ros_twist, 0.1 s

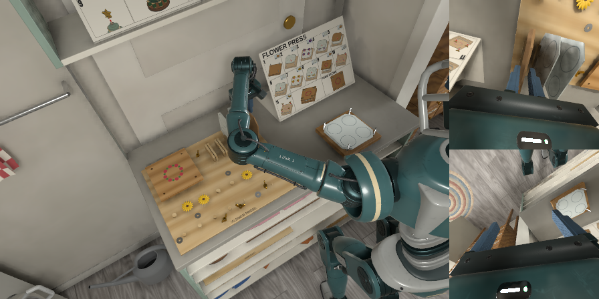R 287 -205 321, 0 0 -100, 0 100 0, 110. L 508 426 155, 0 -1 -100, -35 94 -1, 18. Base. Camera -301 538 980, 62 0 -79, -15 -98 -12

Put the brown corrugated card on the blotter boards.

right_twist: {linear: {x: 0.000, y: 0.000, z: 0.000}, angular: {x: 0.00, y: 0.00, z: 0.00}}
right_gripper: {position: 0.110}
left_twist: {linear: {x: -0.001, y: 0.001, z: 0.003}, angular: {x: 0.00, y: 0.00, z: 0.00}}
left_gripper: {position: 0.000}
cmd_vel: {linear: {x: 0.000, y: 0.000}, angular: {z: 0.00}}
